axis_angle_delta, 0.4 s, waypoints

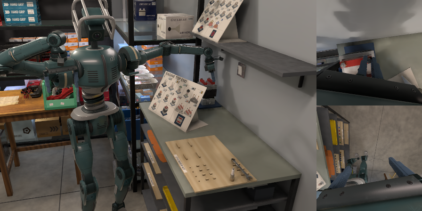R 360 -298 417, 0 0 -100, 0 -100 0, 110. L 182 829 203, 21 19 -96, 75 -66 3, 12. Base. Camera 1558 -638 842, -75 53 -40, 58 82 1

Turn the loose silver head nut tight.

right position: 0.0 0.0 0.0
left position: -0.1 0.1 0.2; rotation: 0.03 0.01 -1.00 30.2; gripper: 0.9
base: 0.0 0.0 0.0
